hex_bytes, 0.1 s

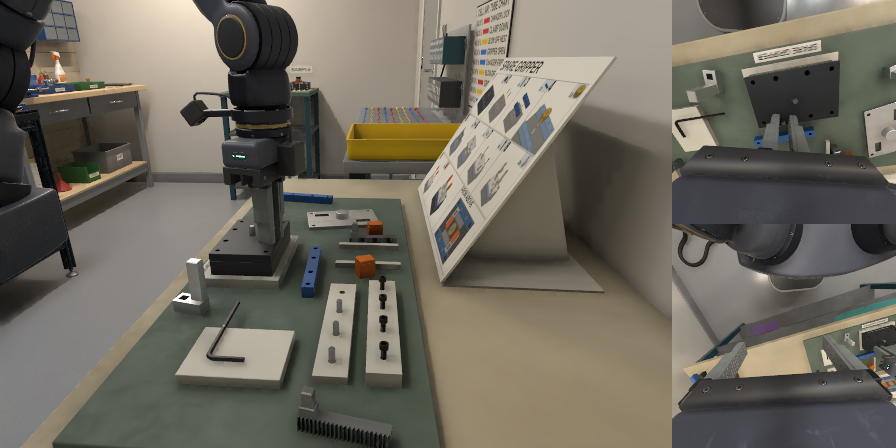R -372 -55 212, 0 100 0, 31 0 95, 110. L -85 201 504, 0 100 0, 34 0 94, 13. Base. Camera 266, 0 36 93, 100 1 0

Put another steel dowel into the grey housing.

8008008008008008000007FB7F87BE800800800D1C800800800
